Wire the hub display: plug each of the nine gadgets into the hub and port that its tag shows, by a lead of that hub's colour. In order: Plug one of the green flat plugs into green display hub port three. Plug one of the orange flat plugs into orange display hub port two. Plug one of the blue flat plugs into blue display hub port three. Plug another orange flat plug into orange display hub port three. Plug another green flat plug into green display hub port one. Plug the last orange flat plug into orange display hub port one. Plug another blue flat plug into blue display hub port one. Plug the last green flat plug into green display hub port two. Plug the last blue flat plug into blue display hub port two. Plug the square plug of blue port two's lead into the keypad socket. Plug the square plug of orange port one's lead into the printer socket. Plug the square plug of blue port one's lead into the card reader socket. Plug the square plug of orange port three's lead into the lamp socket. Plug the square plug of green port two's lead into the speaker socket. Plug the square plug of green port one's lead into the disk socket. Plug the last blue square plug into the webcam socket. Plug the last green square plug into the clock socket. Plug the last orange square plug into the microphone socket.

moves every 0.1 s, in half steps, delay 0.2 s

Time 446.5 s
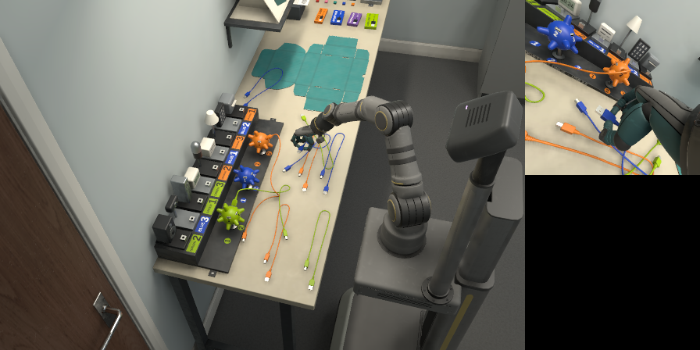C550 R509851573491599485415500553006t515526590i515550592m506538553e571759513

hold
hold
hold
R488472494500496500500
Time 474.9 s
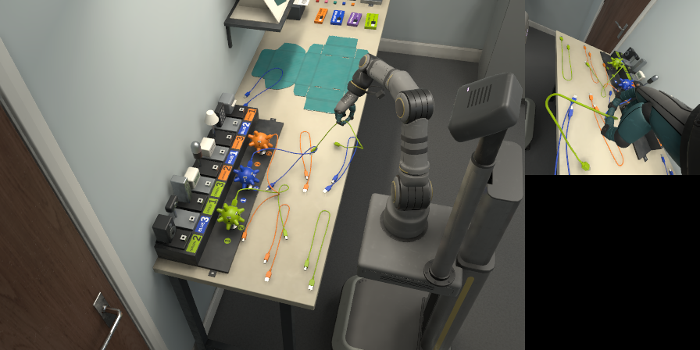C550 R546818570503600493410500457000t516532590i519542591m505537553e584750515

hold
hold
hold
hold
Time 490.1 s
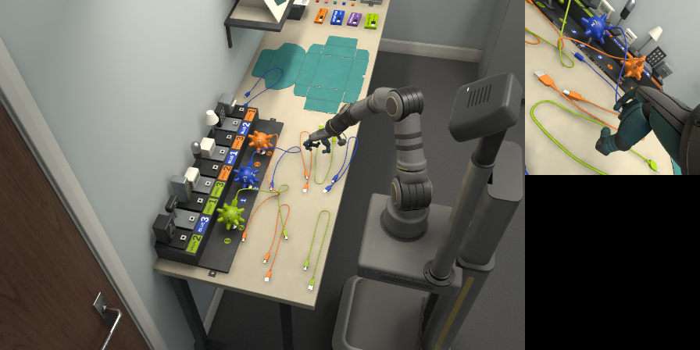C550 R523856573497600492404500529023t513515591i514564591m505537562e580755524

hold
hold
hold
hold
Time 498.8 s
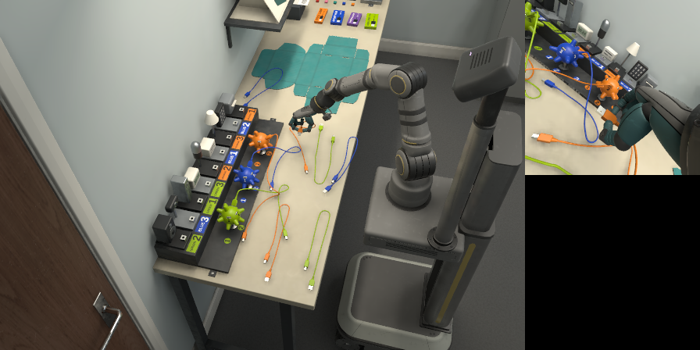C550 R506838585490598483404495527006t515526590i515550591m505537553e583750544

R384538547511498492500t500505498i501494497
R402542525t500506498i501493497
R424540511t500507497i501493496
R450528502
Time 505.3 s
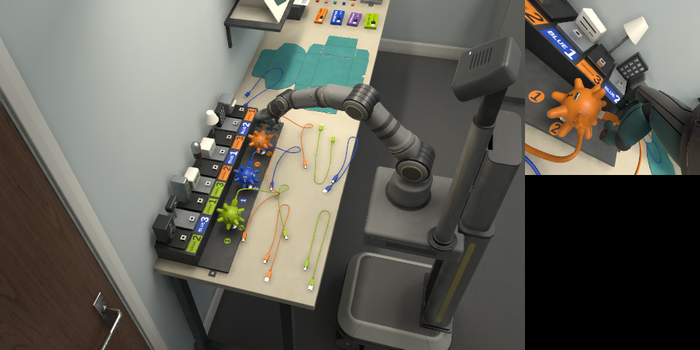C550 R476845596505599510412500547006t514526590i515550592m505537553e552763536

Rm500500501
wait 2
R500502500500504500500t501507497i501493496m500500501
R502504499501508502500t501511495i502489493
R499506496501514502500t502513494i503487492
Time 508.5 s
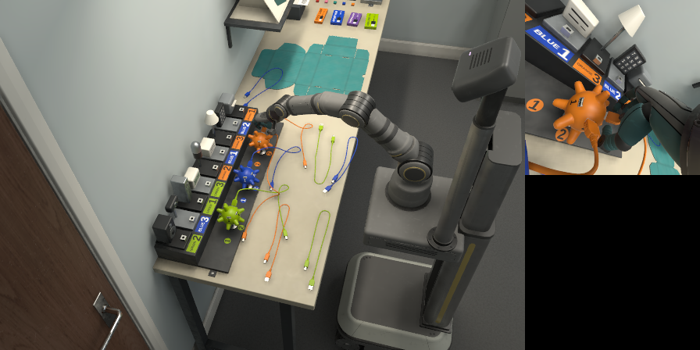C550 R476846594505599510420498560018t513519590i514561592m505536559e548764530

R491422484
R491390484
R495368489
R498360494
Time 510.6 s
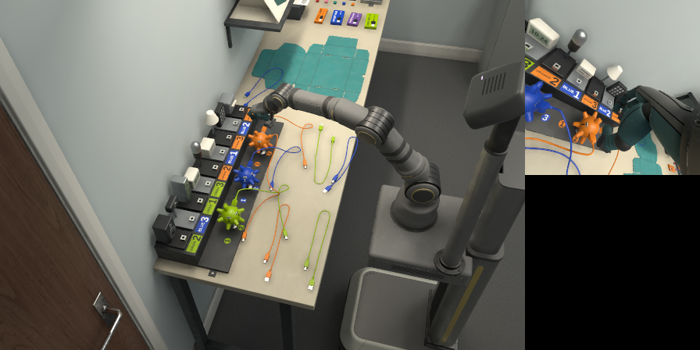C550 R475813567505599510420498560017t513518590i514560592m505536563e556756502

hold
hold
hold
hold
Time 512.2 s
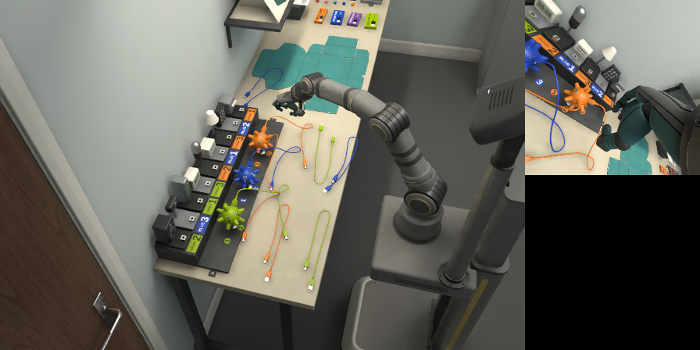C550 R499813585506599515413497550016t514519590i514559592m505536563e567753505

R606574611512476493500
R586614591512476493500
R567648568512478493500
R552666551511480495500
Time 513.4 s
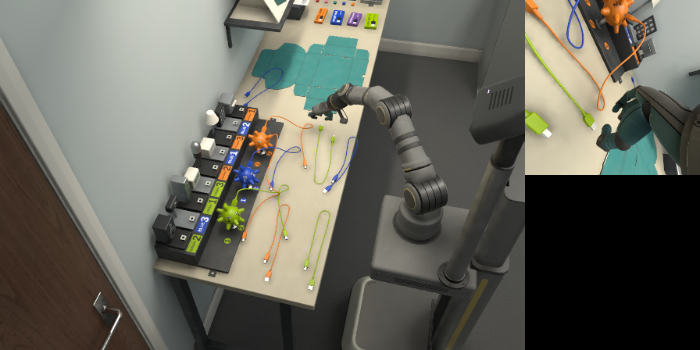C550 R531859618507595530403500523016t514519590i514559592m505536563e577774536

hold
hold
hold
R499518498
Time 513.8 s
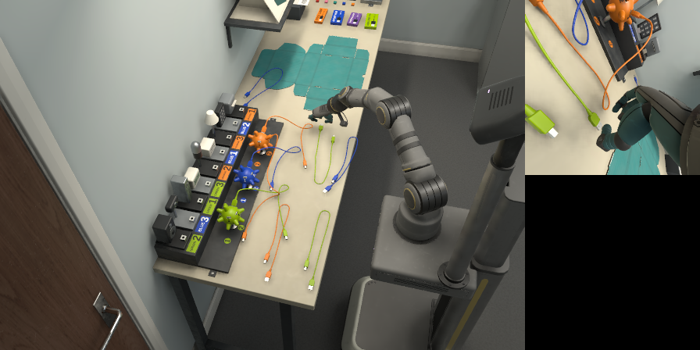C550 R531861617507595530403500523016t514519590i514559592m505536563e577776537

R499536496500498500500
R499548496
R499546496
R499538496
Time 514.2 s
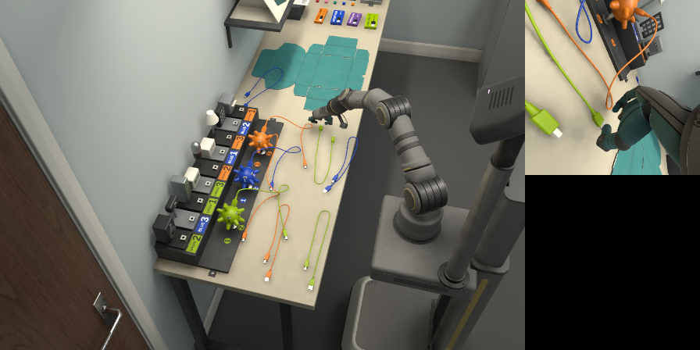C550 R531864617507595530403500523016t514519590i514559592m505536563e577777538

R499526498
R499518498
Rt500502500i500497500
Rt500504500i500496500
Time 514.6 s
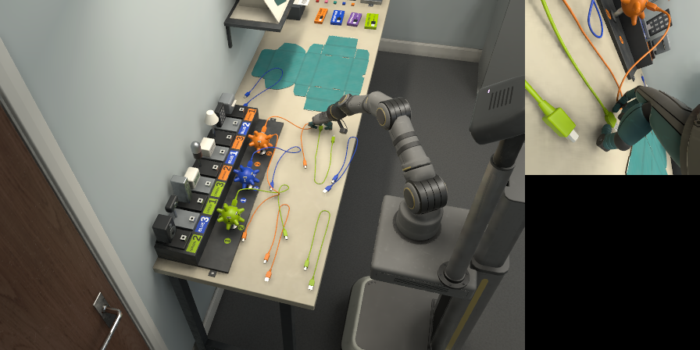C550 R531870617507595530402500522016t514519590i514559591m505536563e578780540

Rt500504500
Rt500504500i500496501
Ri500496501
hold
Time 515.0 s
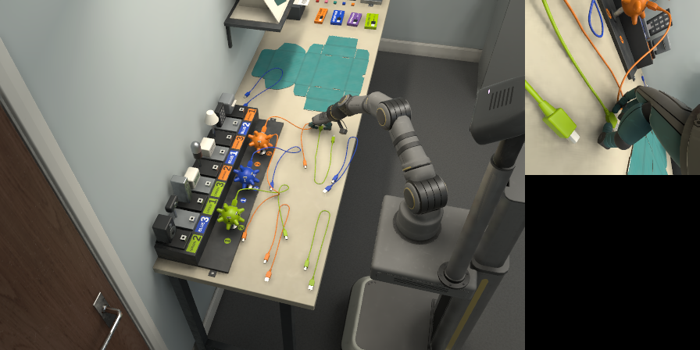C550 R531870617507595530403500522011t514523590i514556591m505536563e578781540

Rt501502500i501496501
Rt501502500i501496501
Rt500503500i500496501
Rt500500499i500499500m500500499
Rt501505498i501495498m500500498
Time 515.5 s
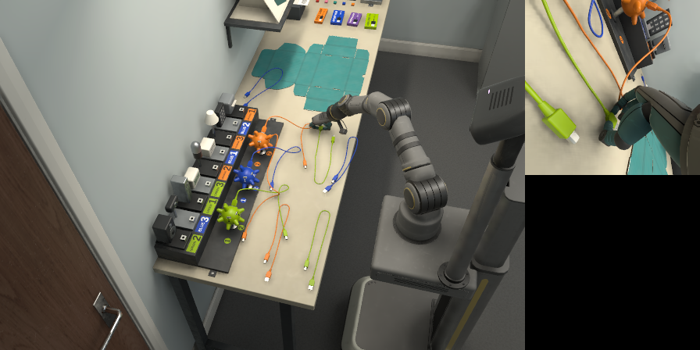C550 R531870617507595530403500522006t514525590i515551591m505536563e578781540

Rt501509496i501492496m500500497
Rt501510496i501491496m500500497
R502500499t501511496i502490496m500500497
R500494500m500500497
R500482500
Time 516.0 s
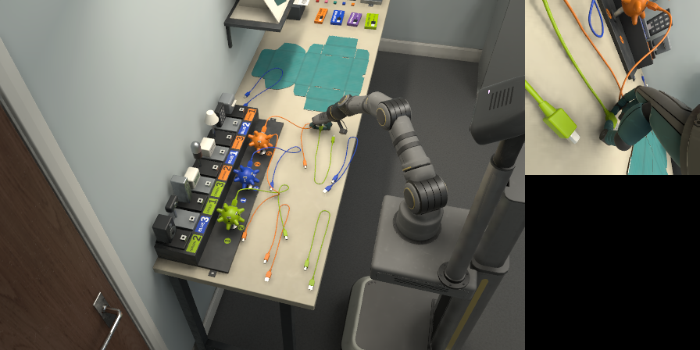C550 R531870617507595530403500522005t514526590i515551590m505536560e578781540

R500468500m500500497
R500446500t501507497i500493496
R500432500t501504498i500495498m500500497
R500430500
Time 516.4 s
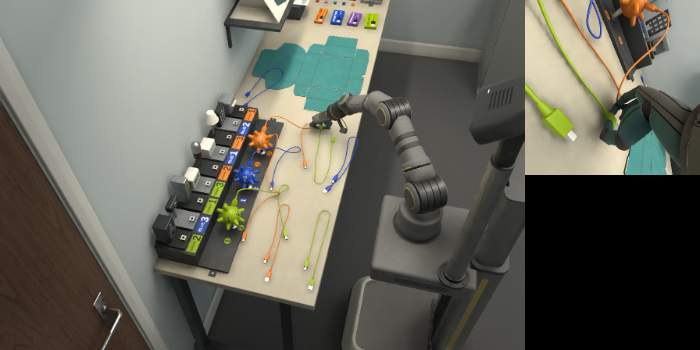C550 R531868617507595530402500522005t514527590i516551592m505536557e578779539

R499440498m500501498
R499462498
hold
hold
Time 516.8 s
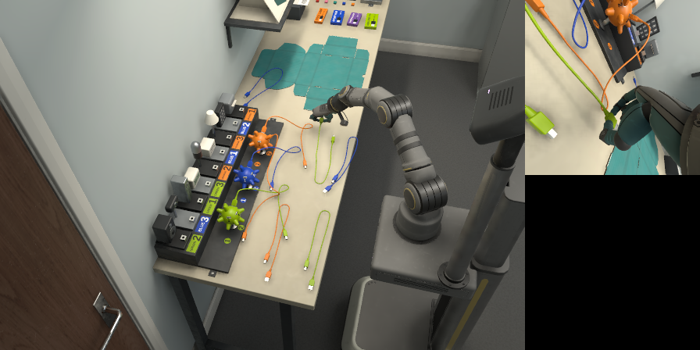C550 R531858617507595530402500522005t515526590i515551592m505537554e578774536

hold
hold
R496470491498500501500
R491438477497498500500t500503499i500496498
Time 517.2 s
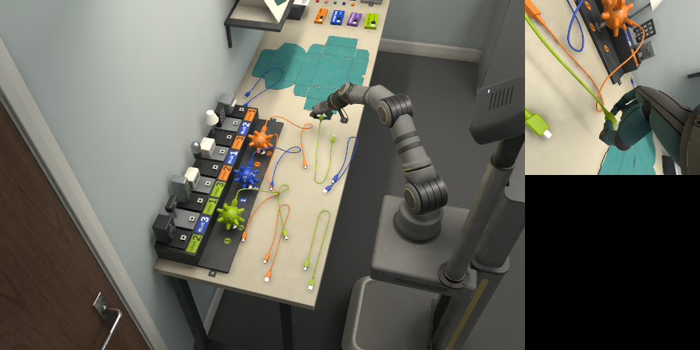C550 R531856617507595530402500522006t515526590i515551592m505537553e578773535

R476404446495496496500
R462390414494494495500i501497498
R446404378491494491500
R437430353491492491500t500504498i501496498
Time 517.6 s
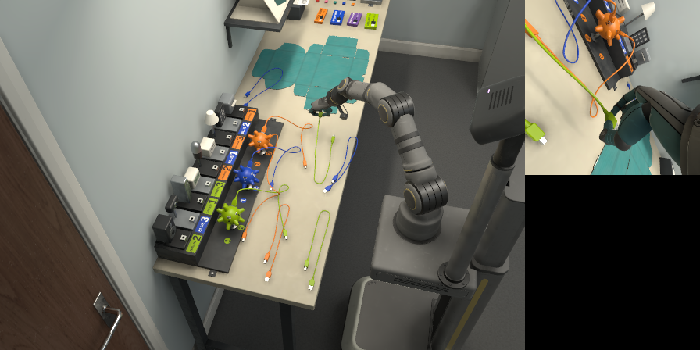C550 R529847612507596529402501521006t515526590i515551592m505537553e577768532

R430460336491492491500t501505498i501495498
R425482329493490490500i501494497
R426494326494490492500t501506498
R426498326496490491500t500507497i501493496
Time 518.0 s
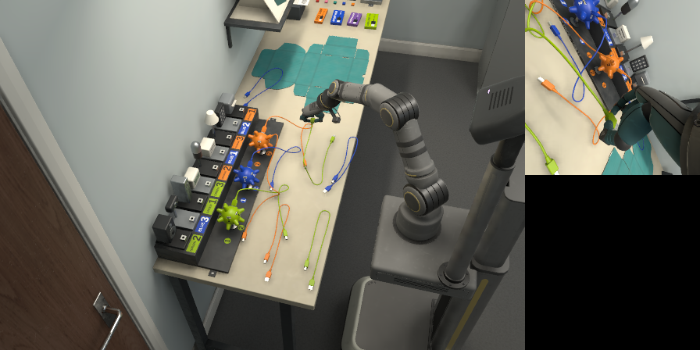C550 R519836590510596525402506517006t515526590i516551591m505537553e575756517

R427500325498490494500
R426500326499490496500t500508497i501492497
R426500326502488499500
R427500325503488500500
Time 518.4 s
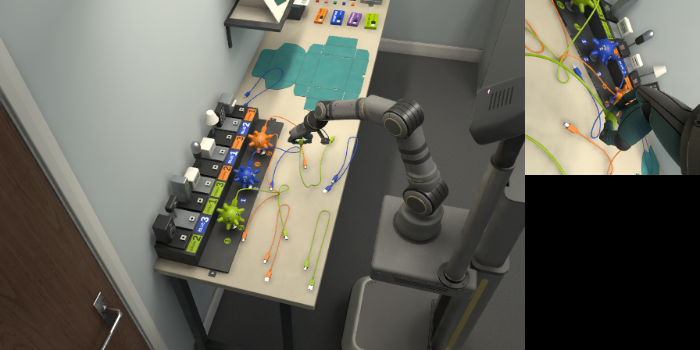C550 R507835562513596524401510512006t514526590i515550591m505537553e574749503

R427498325504488505500
R427498325503488508500
R427498325501486509500
R427500325501486512500t501507497i501493496
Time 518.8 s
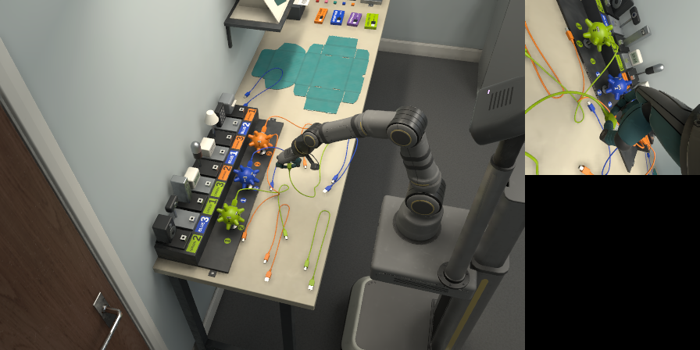C550 R496835536511596527401510506006t514526591i515550592m505537553e575747492

R426500324499486513500t501504498i501496497
R428500323499486516500t501503499i501496498
R428498323496486515500m500500501e474516423
R424502330496486515500e466524419
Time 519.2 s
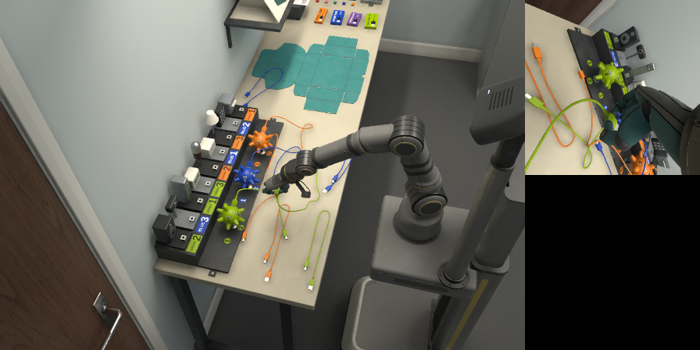C550 R484836508503596529400504498006t514526590i515550592m505537553e573747484

R399512371495486514500e438540439
R374524421497488512500e409556470
R360536478t500504499m500500501
R367540518496494505500t501505498i501495497
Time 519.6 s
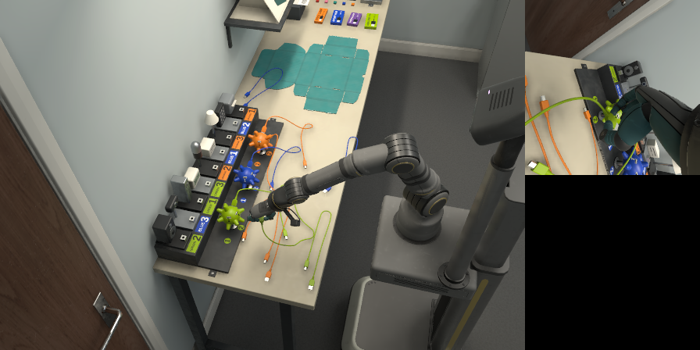C550 R470836484494596527400496491006t515526591i515550592m505537554e567750472

R390536536t501506498m500500499
R417528538i501494497
R445518530t501508497i501493497
R467510519i501493496
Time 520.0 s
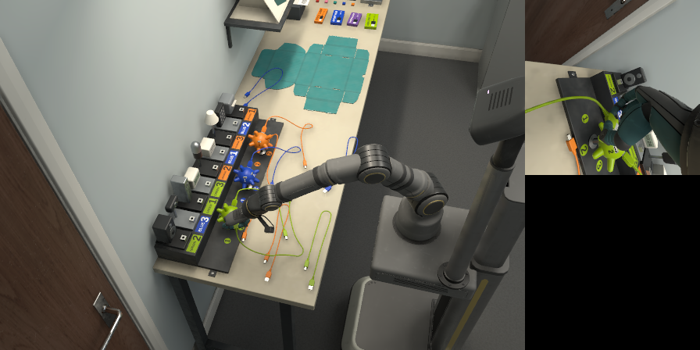C550 R450842485491596526401494488006t515526591i516550591m505537554e551761474

R484504512t500507497
Rt500504499i500496498
hold
Rm500500501
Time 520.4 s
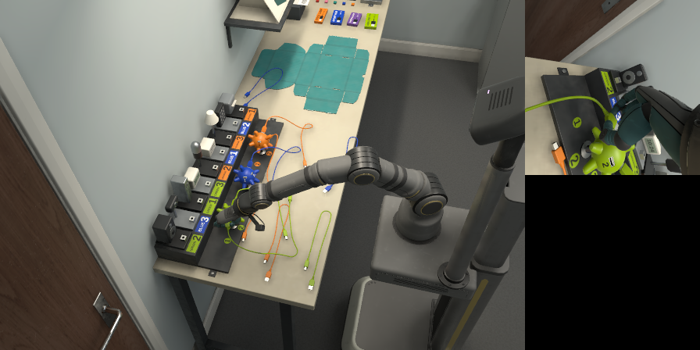C550 R444844487491596526401494488006t515526591i515550592m505537553e545766477

hold
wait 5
R502502506495502496500
R503504508490504493500
R503510515488502494500
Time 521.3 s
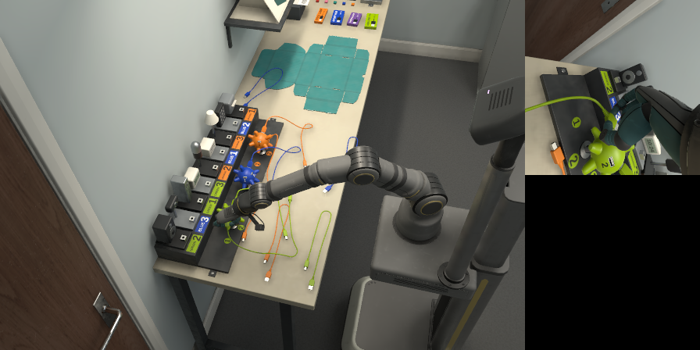C550 R444844488490596526401493488006t514526591i515550592m505537554e545766478

R503512518
R503514518496500498500
R502512516
R501508512
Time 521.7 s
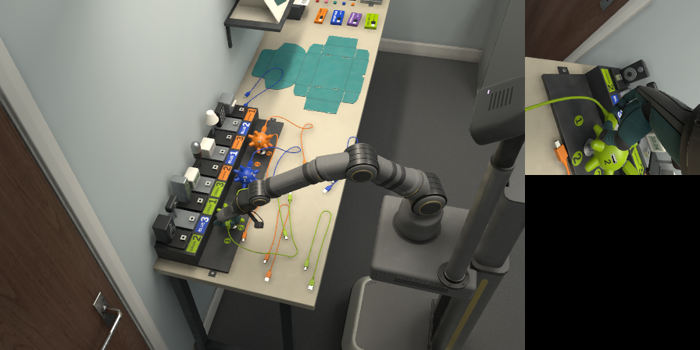C550 R445845489493598521401496489006t514526591i515550592m505537554e544767481

R501506509
R502504506
R504504505497502500500
R504502505490508500500
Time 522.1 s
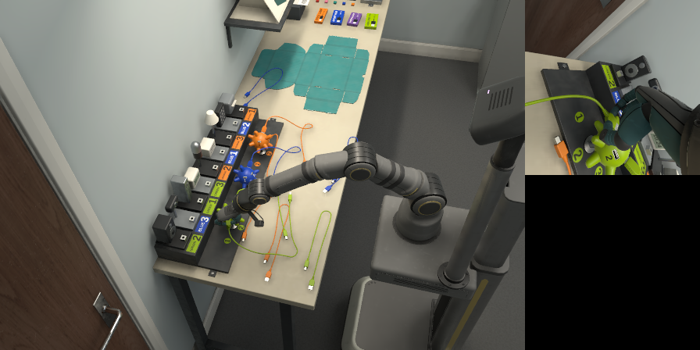C550 R445847491494598521401496489006t514526591i515550592m505537554e544767482

R504502505481516501500
R504498505470520502500t500504498i501496498
R503496508462522503500t500505498i501495498
R501494509458522503500i501494497m500500499
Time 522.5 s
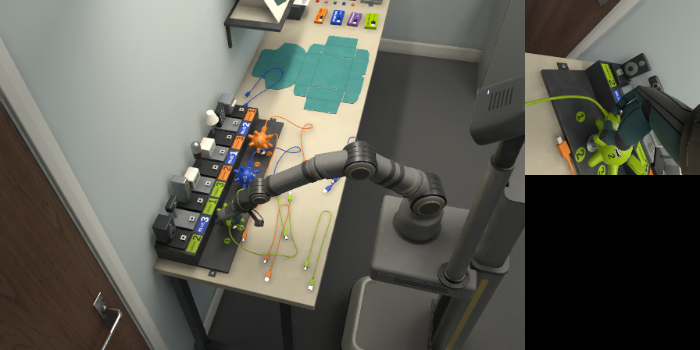C550 R445847491495598517400496492006t514526591i515550592m505537554e544767483

R501494509458522503500t501506498
R501494509458518503500t501507497i501493496
R501494509461514504500t501508497i502492496
R501494509462512503500
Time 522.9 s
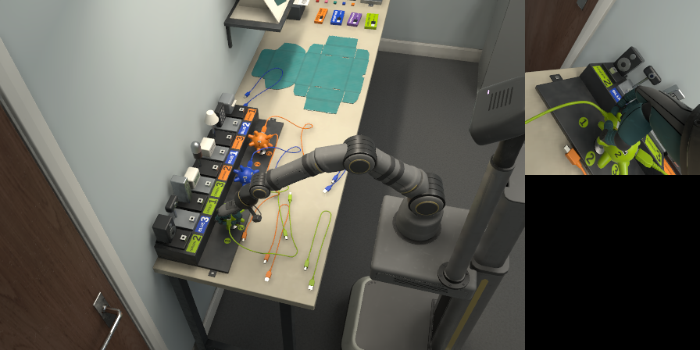C550 R445847491494600497400494505006t514526591i515551592m505537553e545767489

R501494509464512504500
R499494508465512503500
R499494508468512504500
R499494508470508500500
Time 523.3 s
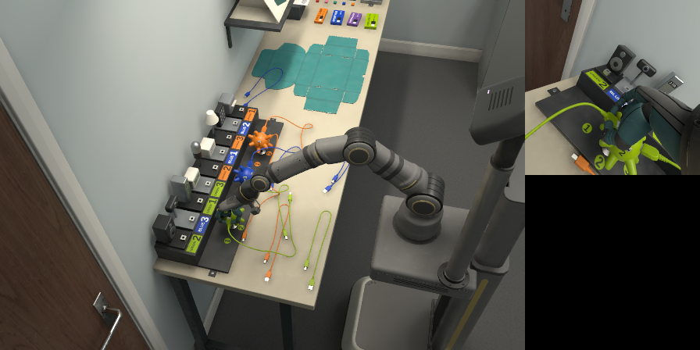C550 R445846491491597478401494514005t514527590i516551592m505537553e546768498

R500494510469504495500
R497496510471500491500
R497496510476500490500
R497498507481500494500
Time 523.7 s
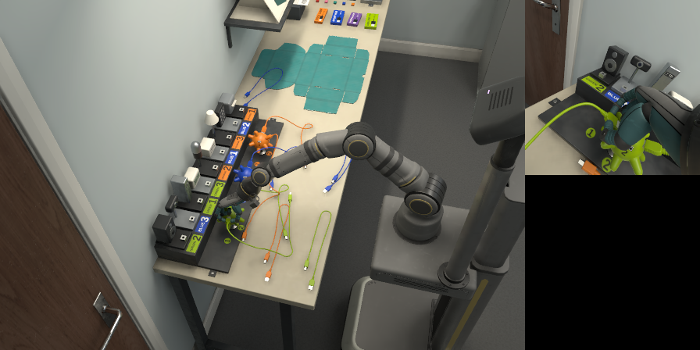C550 R445845491489592462402497520005t514527591i516551592m505537553e546770504

R497498507486502498500
R497498507494500502500
R499498508501496504500
R499498506505492506500
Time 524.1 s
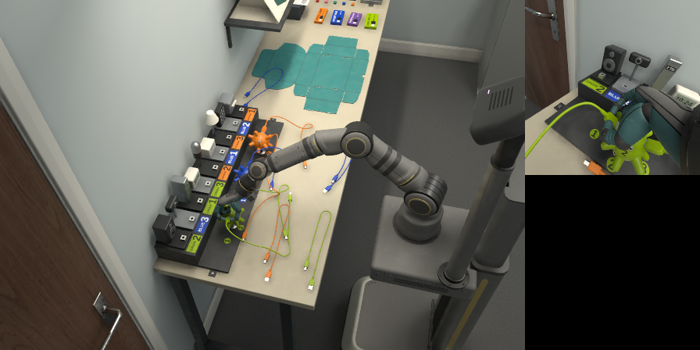C550 R445844492493587452402502520005t515526591i516551592m505537553e546773508

R499498506506490505500
hold
R499498506504496502500
hold
